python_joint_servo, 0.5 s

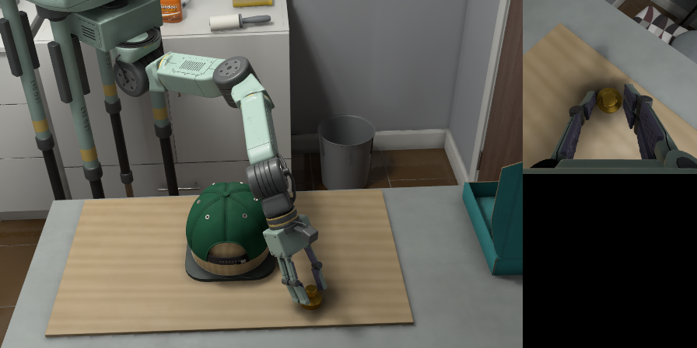R joints -7 105 108 54 86 61 -41, 983 -231 849, 49 -8 -87, -14 -99 1, 46. Torso joints 578. Base. Camera 1599 -1024 1898, -54 59 -60, 75 66 -4
arm.servo_j([-0.125, 1.832, 1.877, 0.938, 1.507, 1.071, -0.711])
arm.gripper.move(0.046)
torso.move(0.578)
base.move(0.000, 0.000, 0.000)

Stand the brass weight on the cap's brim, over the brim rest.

arm.servo_j([-0.125, 1.832, 1.878, 0.940, 1.509, 1.069, -0.713])
arm.gripper.move(0.005)
